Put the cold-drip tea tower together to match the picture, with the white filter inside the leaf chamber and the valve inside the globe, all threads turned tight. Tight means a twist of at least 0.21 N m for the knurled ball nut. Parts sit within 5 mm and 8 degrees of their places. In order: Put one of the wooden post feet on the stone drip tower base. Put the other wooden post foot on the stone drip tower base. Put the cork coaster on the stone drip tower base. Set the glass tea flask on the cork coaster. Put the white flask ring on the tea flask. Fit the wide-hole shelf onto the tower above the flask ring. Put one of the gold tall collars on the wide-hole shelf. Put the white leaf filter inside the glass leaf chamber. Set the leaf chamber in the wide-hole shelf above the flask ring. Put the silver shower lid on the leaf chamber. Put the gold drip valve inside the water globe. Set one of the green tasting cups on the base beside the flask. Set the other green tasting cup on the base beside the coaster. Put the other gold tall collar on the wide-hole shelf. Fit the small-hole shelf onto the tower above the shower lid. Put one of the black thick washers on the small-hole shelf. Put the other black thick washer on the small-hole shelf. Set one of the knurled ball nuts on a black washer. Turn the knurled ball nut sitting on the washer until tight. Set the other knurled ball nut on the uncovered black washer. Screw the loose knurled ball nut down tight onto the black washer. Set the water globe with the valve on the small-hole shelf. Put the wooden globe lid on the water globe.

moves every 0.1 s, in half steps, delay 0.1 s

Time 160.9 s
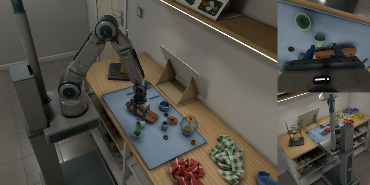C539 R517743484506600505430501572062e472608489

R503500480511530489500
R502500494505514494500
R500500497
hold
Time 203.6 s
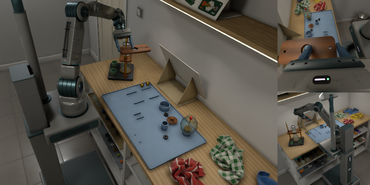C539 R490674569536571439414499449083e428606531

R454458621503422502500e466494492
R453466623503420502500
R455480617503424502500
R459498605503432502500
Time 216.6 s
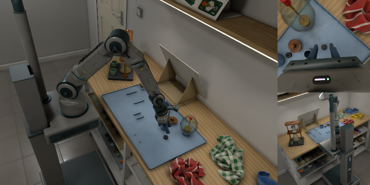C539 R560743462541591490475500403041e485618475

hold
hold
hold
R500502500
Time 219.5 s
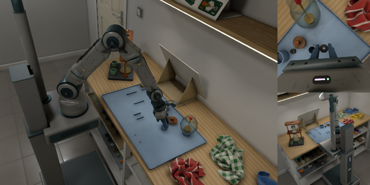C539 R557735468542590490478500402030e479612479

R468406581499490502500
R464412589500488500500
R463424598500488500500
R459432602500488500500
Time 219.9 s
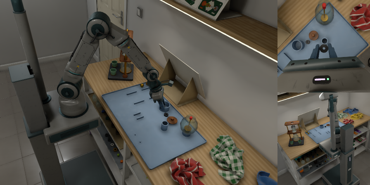C539 R550716485542591493486499401029e461602484

R457444608502486501500
R456450613502486501500
R455458614500486500500
R454462616500484500500
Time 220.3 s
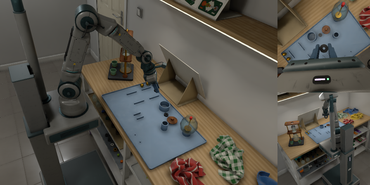C539 R541703507542591498495500400029e448597488

R454462616500484500500
R455460617502484501500
R455462617502486501500
R454464616500486500500
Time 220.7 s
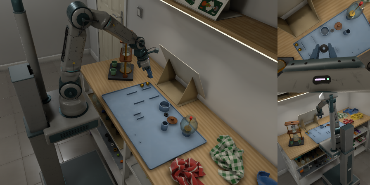C539 R531695531542591502506500400029e442596491

R454462616500484500500
R454462616500484500500
R454462616500486500500
R454464616500486500500
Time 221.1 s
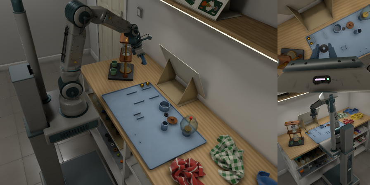C539 R521687555542591507517499401029e440596495

R454462616502484501500
R454462616502484501500
R455462614500486500500
R455464617500486500500
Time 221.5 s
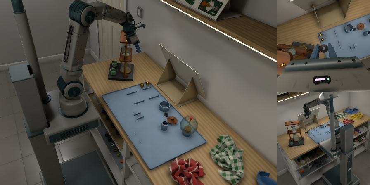C539 R511679579540591511527500404029e443597502

R455462617500484500500
R454464616501484498500
R453468617501484498500
R451474619502484501500
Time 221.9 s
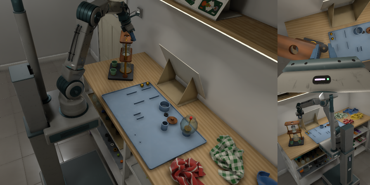C539 R501671603539591515537499407029e448602513

R453482620502484501500
R454490619501484498500
R455500614501486498500
R457506605500488500500
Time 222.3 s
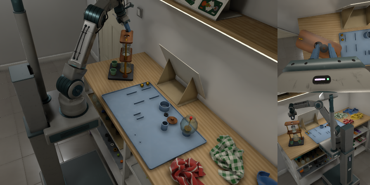C539 R491667628537591519547499412029e452611530

R469508580500490500500
R480506553501492498500
R488504529503496500500
R494502518
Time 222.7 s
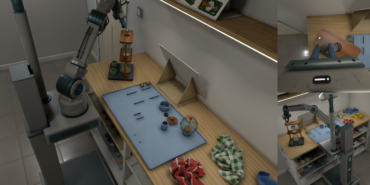C539 R484669645536591522554499416029e451622545

R497502510500498500500
hold
hold
hold
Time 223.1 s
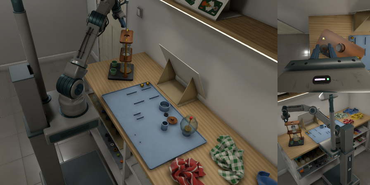C539 R483669648536591523555499416029e450624547

hold
hold
hold
R511502506
R520506513
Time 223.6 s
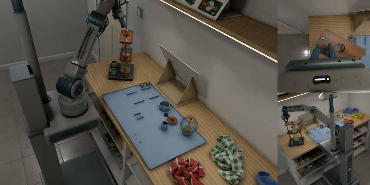C539 R483669648536591523555499416029e451624547

R536512522
R540516526
R531520519
R515520509
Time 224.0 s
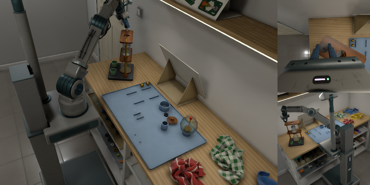C539 R490672652535591522555499416029e453631552

R504516501
R500514500
hold
R500502500
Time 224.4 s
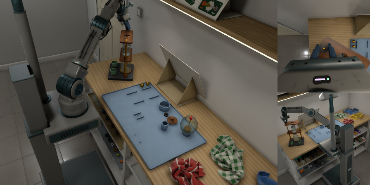C539 R491675653536591523555499416029e454633554

hold
hold
R500506500
R498512499
R501516498
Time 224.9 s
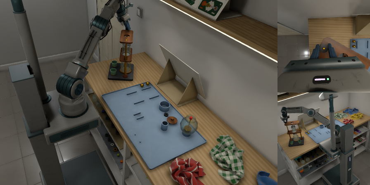C539 R491676653536591523555499416029e454633553

R501516498
hold
hold
R500500500
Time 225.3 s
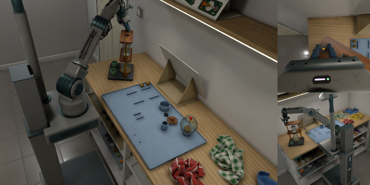C539 R491679653536591523555499416029e454632553

hold
R500500500500500500511
hold
R500500500
hold
R500496500
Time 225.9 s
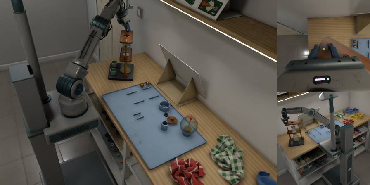C539 R491679653536591523555499416040e454632553

R500482500
R500464497
R502440494500502500500
R507426485500506500500
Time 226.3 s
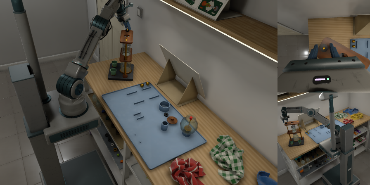C539 R491674653536591522555499416040e454633553

R520442457500516500500
R537472425500526500500
R554502397500534500500
R558524386500540500500
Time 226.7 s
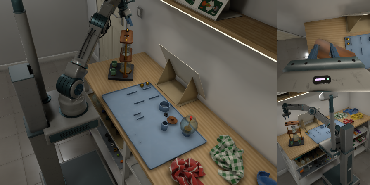C539 R496664642538591518543499410040e454627549

R557544387500542500500
R555554389500540500500
R554560390500538500500
R553564392499538502500
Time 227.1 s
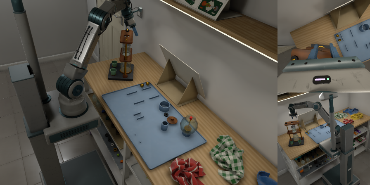C539 R508674619542591507516500401040e456615533

R552566393499538502500
R552568393500538500500
R552568393500538500500
R551568395500538500500
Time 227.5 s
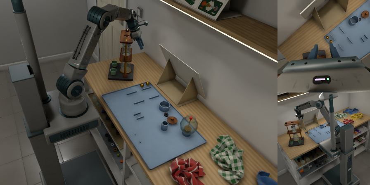C539 R519688597542591495488500401040e457610524

R552568396498538499500
R553566395498538499500
R552566393499538502500
R552566393499538502500
